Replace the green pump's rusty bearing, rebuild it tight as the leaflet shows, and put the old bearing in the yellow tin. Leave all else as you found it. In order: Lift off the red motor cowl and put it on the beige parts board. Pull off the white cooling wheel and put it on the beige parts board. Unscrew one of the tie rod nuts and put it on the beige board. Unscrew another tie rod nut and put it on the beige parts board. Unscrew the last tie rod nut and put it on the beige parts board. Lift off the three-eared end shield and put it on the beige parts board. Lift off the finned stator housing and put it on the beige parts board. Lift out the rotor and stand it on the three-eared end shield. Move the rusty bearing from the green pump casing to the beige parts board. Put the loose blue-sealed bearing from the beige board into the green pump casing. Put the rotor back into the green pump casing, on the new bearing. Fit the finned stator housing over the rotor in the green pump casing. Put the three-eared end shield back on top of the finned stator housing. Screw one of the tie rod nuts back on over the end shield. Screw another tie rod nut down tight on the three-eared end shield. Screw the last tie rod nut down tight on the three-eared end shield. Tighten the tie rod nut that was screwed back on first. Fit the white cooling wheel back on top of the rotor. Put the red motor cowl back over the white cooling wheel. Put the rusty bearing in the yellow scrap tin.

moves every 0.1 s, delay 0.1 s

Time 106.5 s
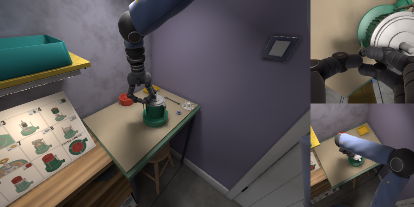C537 R484592380505600501599495511000t500489659i515514662m485504657e565450333 E492536

R501499501497450499500t500505496i500488493
R501498502497449499500
R500498502498453500500t500504497i500489494
R499499501499471500500
R499499500500489500500t500505497i500487494
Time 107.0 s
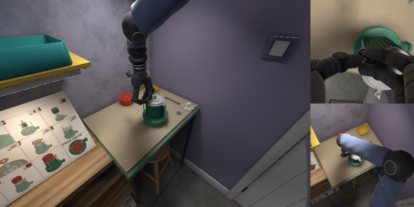C537 R485591381505600501551497586000t500489658i515514662m485504657e560444326 E492536

hold
hold
R498498499500501500500t500504497i500491495m500499500
R498498499500504500500t500502499i500497498m500499500e505506507
R497498498501521500500t500499500i500501500m500501500
